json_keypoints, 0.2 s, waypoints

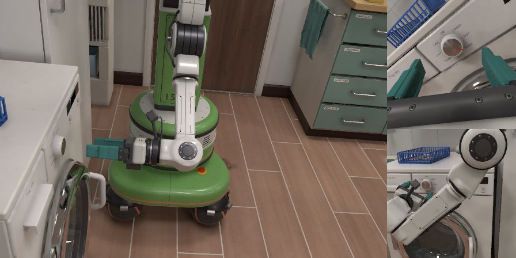R 654 -219 781, -1 -100 0, -90 1 -44, 94. Camera 1439 -76 1366, -83 9 -54, 4 99 11
{"arm": {"points": [655.5, -99.4, 781.0, 705.5, -219.9, 806.2, 603.2, -218.9, 755.9]}}

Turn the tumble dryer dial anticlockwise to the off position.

{"arm": {"points": [656.8, -123.4, 778.5, 694.3, -243.8, 797.5, 616.9, -243.1, 759.9]}}
